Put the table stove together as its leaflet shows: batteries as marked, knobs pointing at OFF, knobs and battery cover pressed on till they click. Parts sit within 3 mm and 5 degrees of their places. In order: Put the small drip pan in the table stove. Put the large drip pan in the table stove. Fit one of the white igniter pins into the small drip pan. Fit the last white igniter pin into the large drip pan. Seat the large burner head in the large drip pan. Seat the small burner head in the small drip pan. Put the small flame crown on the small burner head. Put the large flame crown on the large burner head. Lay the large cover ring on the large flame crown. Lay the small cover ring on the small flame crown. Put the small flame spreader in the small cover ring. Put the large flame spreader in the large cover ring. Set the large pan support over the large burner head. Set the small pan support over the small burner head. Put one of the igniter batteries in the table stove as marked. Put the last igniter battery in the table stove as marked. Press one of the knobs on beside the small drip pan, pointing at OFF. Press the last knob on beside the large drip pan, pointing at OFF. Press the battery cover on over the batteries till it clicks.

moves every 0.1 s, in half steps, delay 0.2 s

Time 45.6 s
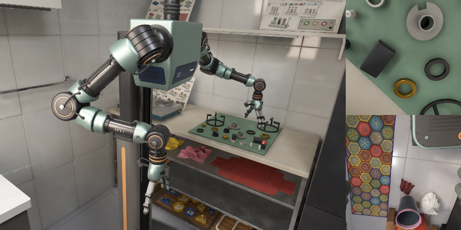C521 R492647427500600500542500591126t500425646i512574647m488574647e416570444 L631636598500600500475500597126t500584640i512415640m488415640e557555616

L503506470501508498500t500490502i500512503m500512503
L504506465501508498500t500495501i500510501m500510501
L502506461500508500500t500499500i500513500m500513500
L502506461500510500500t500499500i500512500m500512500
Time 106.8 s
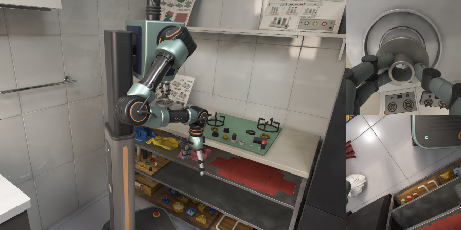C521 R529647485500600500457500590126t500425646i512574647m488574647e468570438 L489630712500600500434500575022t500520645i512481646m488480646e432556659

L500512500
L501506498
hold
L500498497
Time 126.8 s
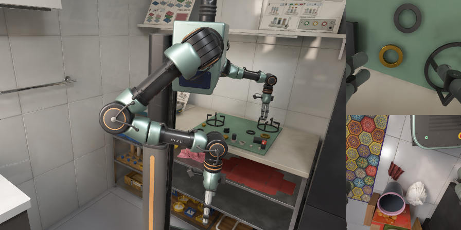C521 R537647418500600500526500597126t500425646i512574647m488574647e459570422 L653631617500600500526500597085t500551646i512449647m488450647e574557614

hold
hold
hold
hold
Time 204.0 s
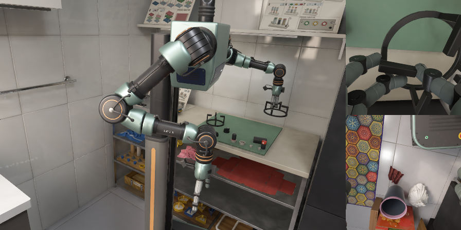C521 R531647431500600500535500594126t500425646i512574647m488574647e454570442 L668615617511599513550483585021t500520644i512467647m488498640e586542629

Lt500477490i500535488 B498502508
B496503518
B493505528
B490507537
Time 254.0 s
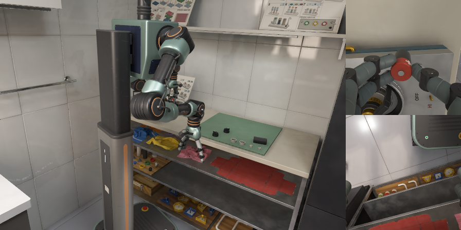C521 R527647513500600500435500576126t500425646i512574647m488574647e480570449 L498629680500600500437500423017t500517645i512483646m488482646e445590629

B481532556
B484527548
B487523540
B490517530
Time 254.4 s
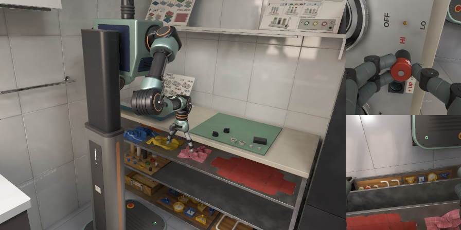C521 R514647531500600500422500563126t500425646i512574647m488574647e480570461 L455629691500600500451500413017t500517645i512483646m488482646e412590630

B494511519
hold
hold
hold
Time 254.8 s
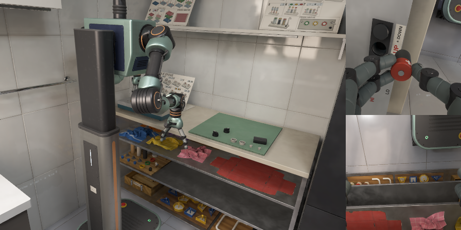C521 R508647538501600500418500557126t500425646i512574647m488574647e479570466 L436629693500600500458500409017t500517645i512483646m488482646e395590629

hold
hold
hold
hold
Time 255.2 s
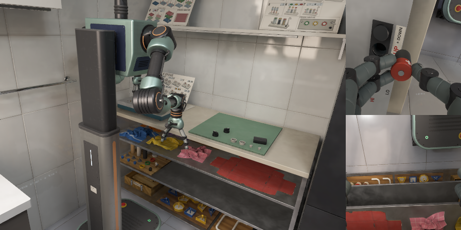C521 R509647538500600500418500557126t500425646i512574647m488574647e479570466 L438629693499600500458500409017t500517645i512483646m488482646e395590629

hold
Lt500490497m500510497
hold
hold
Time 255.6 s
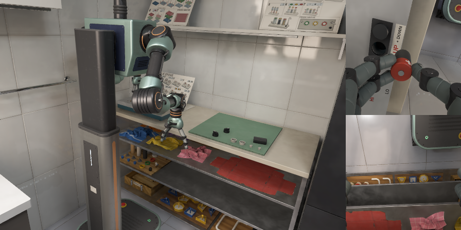C521 R508647538500600500418500557126t500425646i512574647m488574647e479570466 L437629693500600500458500409017t500517645i512483646m488482646e395590629

L504498511500494500500
L511500526500488500500
L519506542500480500500
L523516550501476498500
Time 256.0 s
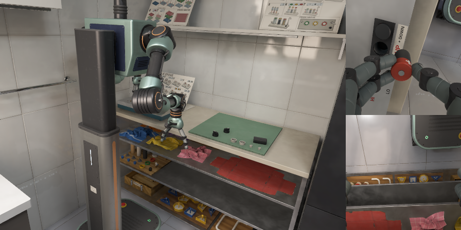C521 R508647538500600500418500557126t500425646i512574647m488574647e479570466 L438629694500600500461500408017t500517645i512483646m488483647e395590629

L517526538501482498500
L507530518501490498500
L500520503
hold
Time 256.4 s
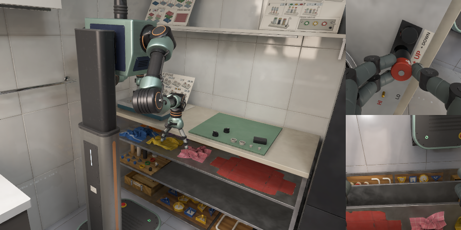C521 R509647538500600500418500557126t500425646i512574647m488574647e479570466 L442632702500600500473500404017t500517645i512483646m488483647e401586635

L500498497
hold
hold
L500502500
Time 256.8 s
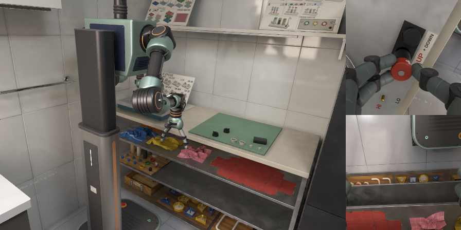C521 R508647538500600500418500557126t500425646i512574647m488574647e479570466 L442635703500600500474500403017t500517645i512483646m488483647e401586635

L500506497
L500508497
L500510497
L498508499
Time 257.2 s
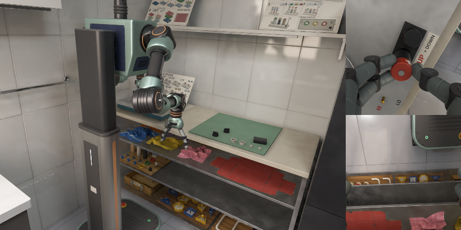C521 R508647538500600500418500557126t500425646i512574647m488574647e479570466 L442636703500600500474500403017t500517645i512483646m488483647e401586635

L498508499
L498510499
L498510499
L498510499
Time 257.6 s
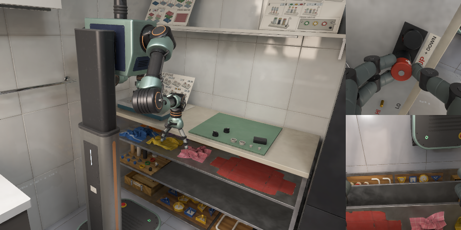C521 R508647538500600500418500557126t500425646i512574647m488574647e479570466 L442638703500600500474500403017t500517645i512483646m488483647e401586635

L498510499
L500510497
L500508497
L498510499
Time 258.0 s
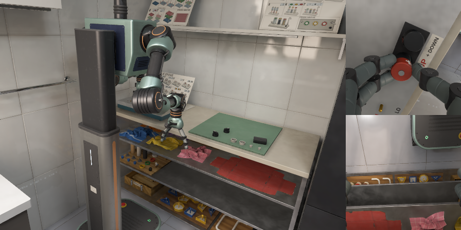C521 R508647538500600500418500557126t500425646i512574647m488574647e479570466 L442641703500600500474500403017t500517645i512483646m488483647e401586635

L498510499
L498510499
L498508499
hold
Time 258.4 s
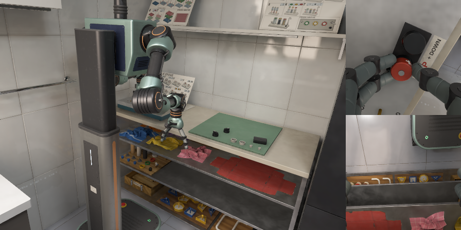C521 R508647538500600500418500557126t500425646i512574647m488574647e479570466 L442643703500600500474500403017t500517645i512483646m488483647e402586634

hold
hold
Lt500495498i500503499m500505498
Lt500501500i500501500m500501500
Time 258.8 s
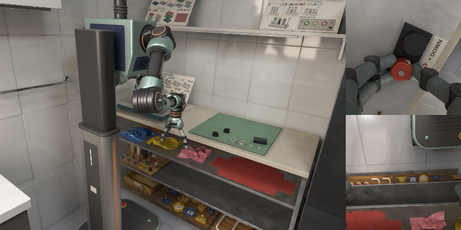C521 R508647538500600500418500557126t500425646i512574647m488574647e479570466 L442645703500600500474500403017t500517645i512483646m488483647e402586634

Lt500502500i500498500m500498500
Lt500502500i500497500m500497500
Lt500503500i500496500m500496500
Lt500508500i500492500m500492500
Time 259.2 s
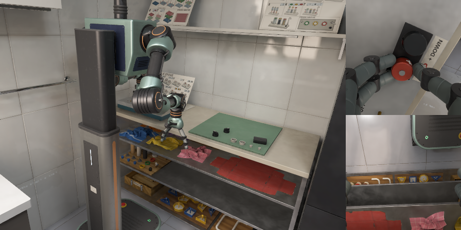C521 R508647538500600500418500557126t500425646i512574647m488574647e479570466 L442645703500600500474500403021t500519646i512482646m488481647e402586634

Lt500510500i500491500m500491500
Lm500493500
hold
hold
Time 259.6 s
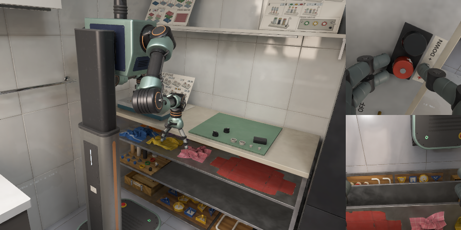C521 R508647538500600500418500557126t500425646i512574647m488574647e479570466 L442645703500600500474500403037t500528646i512474646m488473647e402586634

L500492497
L500480497
L502468494500496500500
L508460489499488502500
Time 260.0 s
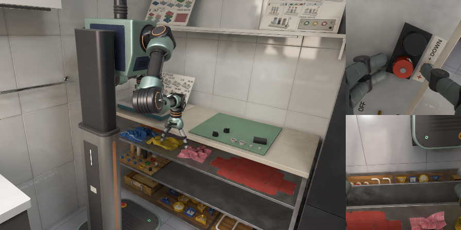C521 R508647538500600500418500557126t500425646i512574647m488574647e479570466 L442644703500600500474500403042t500530646i512472646m488471647e402586634

L520464477499472502500
L534476465500454500500
L541490455500444500500
L540496453500444500500
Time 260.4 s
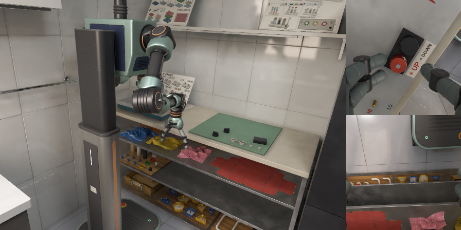C521 R508647538500600500418500557126t500425646i512574647m488574647e479570466 L445637700500600500488500401042t500530646i512472646m488471647e403586633

L533498462500452500500
L523500472500466500500
L512500484500480500500
hold
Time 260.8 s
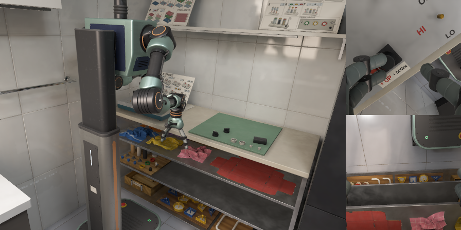C521 R508647538500600500418500557126t500425646i512574647m488574647e479570466 L453636692500600500524500403042t500530646i512472646m488471647e409589627

L500498497
hold
hold
B500498499
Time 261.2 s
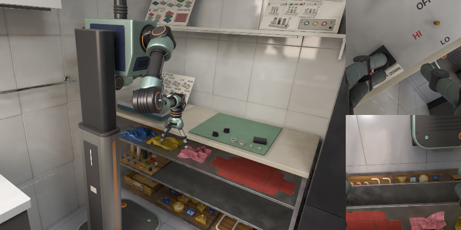C521 R508647538500600500418500557126t500425646i512574647m488574647e479570466 L454636690500600500530500405042t500530646i512472646m488471647e410589625

B502491496
B504481491
B506471485
B507462480
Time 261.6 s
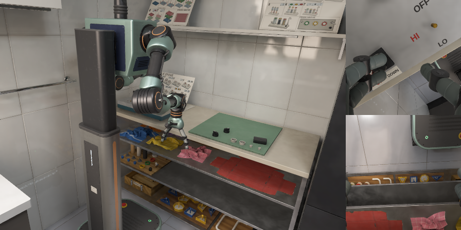C521 R510647537501600500418501557126t500425646i512574647m488574647e480570465 L456637690500600500529500404042t500530646i512472646m488471647e411589625

B509453476
B511444473
B511440470
B512434467
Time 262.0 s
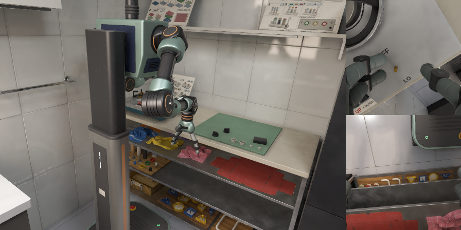C521 R525647525500600500422500562126t500425646i512574647m488574647e489570457 L481636681500600500523500403042t500530646i512472646m488471647e429589619

B512432465
B513429464
B513428464
B512431466
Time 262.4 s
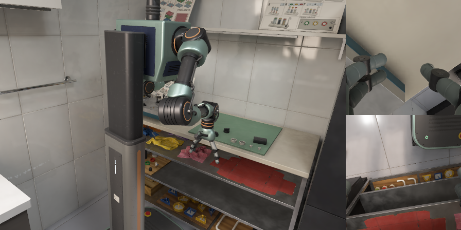C521 R547647504500600500428500569126t500425646i512574647m488574647e505570441 L519636663500600500514500401042t500530646i512472646m488471647e460589608

B512433466
B511436467
B510443471
B509449474
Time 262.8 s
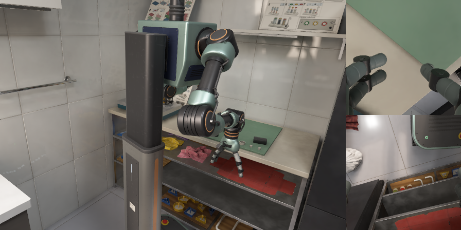C521 R569647480500600500435500576126t500425646i512574647m488574647e520570421 L556636641500600500504500400042t500530646i512472646m488471647e493589592

B509457478
B507466482
B505476488
B503485493
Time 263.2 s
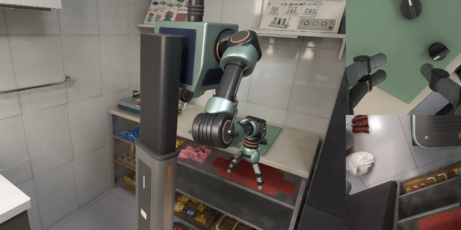C521 R583648461500600500441500581126t500425646i512574647m488574647e530570405 L581636623500600500497500400042t500530646i512472646m488471647e516589578

hold
hold
hold
hold
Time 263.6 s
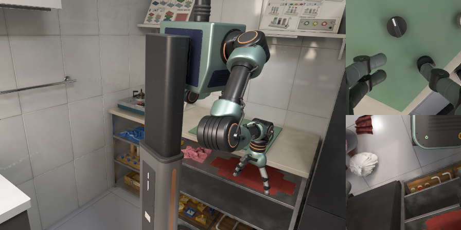C521 R586647457500600500442500582126t500425646i512574647m488574647e533570400 L587636619500600500495500400042t500530646i512472646m488471647e523589573

hold
hold
hold
hold
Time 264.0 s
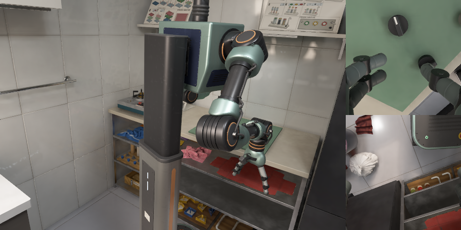C521 R586647457500600500442500582126t500425646i512574647m488574647e533570400 L587636619500600500495500400042t500530646i512472646m488471647e523589573

hold
L502504501500496500500
L507510500500490500500
L515520504500484500500
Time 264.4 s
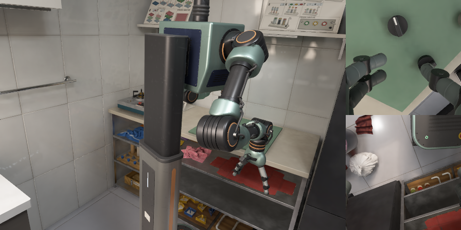C521 R586647457500600500442500582126t500425646i512574647m488574647e534570400 L587636619500600500495500400042t500530646i512472646m488471647e523589573

L521528506500478500500
L527534508501472498500
L527538508501468498500
L527536508501470498500
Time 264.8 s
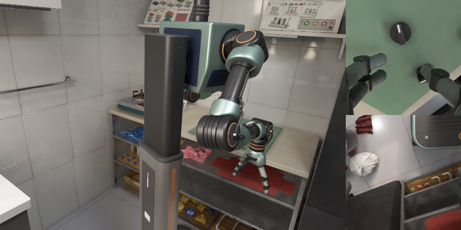C521 R586647457500600500442500582126t500425646i512574647m488574647e534570400 L591641620499600500508500400042t500530646i512472646m488471647e526588574

L524532505500474500500
L519524504500480497500
L510514503500486497500
L503506502
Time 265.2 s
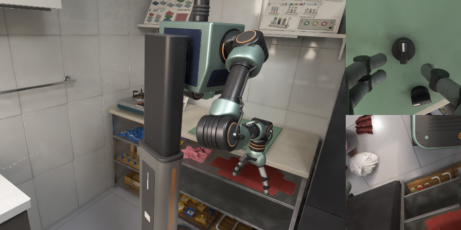C521 R586647457500600500442500582126t500425646i512574647m488574647e533570400 L596649621499600500528500404042t500530646i512472646m488471647e531584576

hold
hold
hold
L498510499502500501500t500494500i500504501m500505500
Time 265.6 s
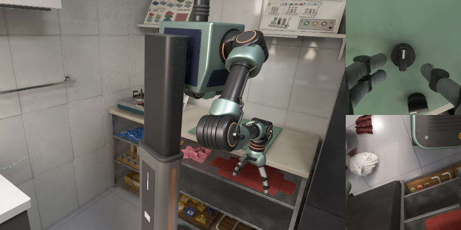C521 R586647457500600500442500582126t500425646i512574647m488574647e533570400 L598651622501600500533499405042t500530646i512472646m488471647e533583577

L498520499
L498526499t500494500i500505500m500505500
L499524502t500494500i500506500m500505500
L499520502t500494500i500506500m500505500
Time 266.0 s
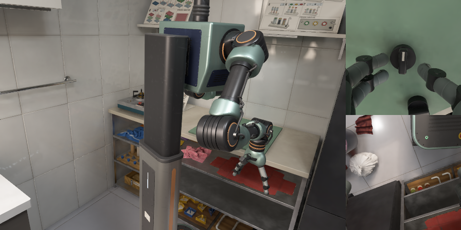C521 R586647457500600500442500582126t500425646i512574647m488574647e533570400 L598653622500600500533500405035t500526646i512474647m488474647e533583576

L497514500t500494500i500506500m500505500
Lt500494500i500506500m500505500
Lt500494500i500506500m500505500
Lt500494500i500506500m500505500
